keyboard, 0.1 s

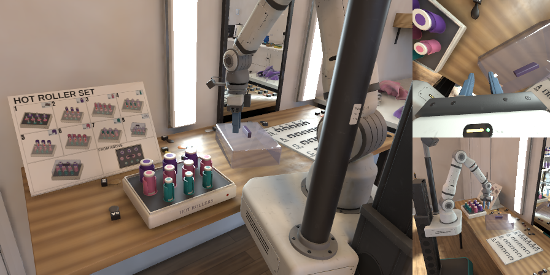R 113 378 919, 6 100 -1, 23 0 97, 32. Base. Camera 533, 1 41 91, 100 -3 0

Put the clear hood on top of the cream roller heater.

> d6 f1 w13 e8 j1
